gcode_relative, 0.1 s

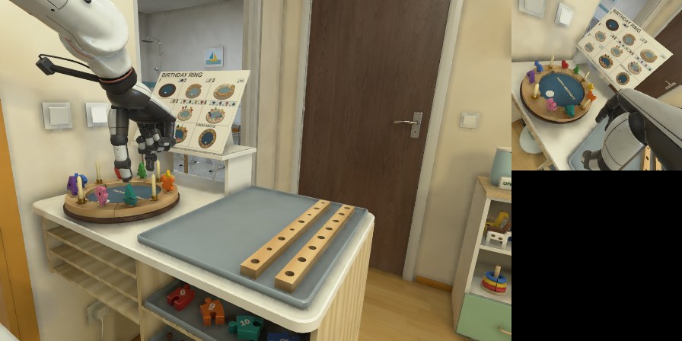R 475 166 166, 0 0 -100, 94 34 0, 45, tips 21 21 176, 21 112 178, 9 62 105, -14 57 94, -30 56 84. Base. Camera 53 -385 326, 84 49 -24, 51 -86 4

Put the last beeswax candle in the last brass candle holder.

M2
